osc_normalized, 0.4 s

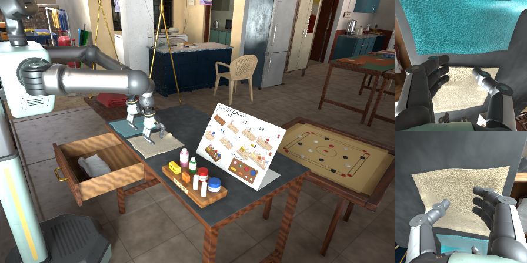R 566 -204 871, 19 -2 -98, -98 1 -19, 45, tips 0 -32 145, 23 31 146, 0 31 147, -23 31 146. L 570 6 873, 20 0 -98, 98 0 20, 46, tips 0 32 145, 23 -31 147, 0 -31 146, -23 -31 147. Base. Camera -62 -1347 1565, 56 70 -45, 79 -61 4

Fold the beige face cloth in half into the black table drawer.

[0.130, -0.138, -0.098, 0.009, 0.274, -0.011, 0.28, 0.000, 0.000, 0.000, 0.000, 0.000, 0.000, 0.000, 0.000, 0.000, 0.000, 0.000, 0.000, 0.138, -0.336, -0.102, 0.003, 0.266, -0.007, 0.29, 0.000, 0.000, 0.000, 0.000, 0.000, 0.000, 0.000, 0.000, 0.000, 0.000, 0.000, 0.000, 0.000, 0.000, 0.000]
